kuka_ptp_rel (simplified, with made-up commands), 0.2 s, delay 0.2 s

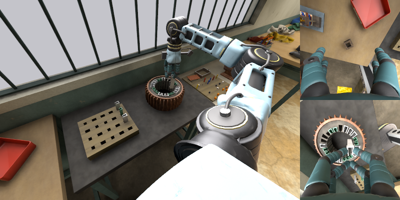R joints 66 94 -57 92 -86 99 40, 382 -539 214, -2 3 -100, -75 66 3, 10, tips 18 -12 131, 19 14 132, -19 6 130, -19 -6 130. L joints 119 52 -108 86 -73 97 -57, 510 294 287, 0 0 -100, 0 -100 0, 112, tips 19 66 131, 19 -66 131, -19 -66 131, -19 66 131. Torso joints 652. Base. Head -49 46. Camera 106 -62 592, 45 -52 -72, -75 -66 0

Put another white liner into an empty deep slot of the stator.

R: PTP_REL {A1 -0.64, A2 -0.63, A3 -0.22, A4 -2.52, A5 -0.15, A6 -0.52, A7 -1.06}
R: GRIP(0.0)
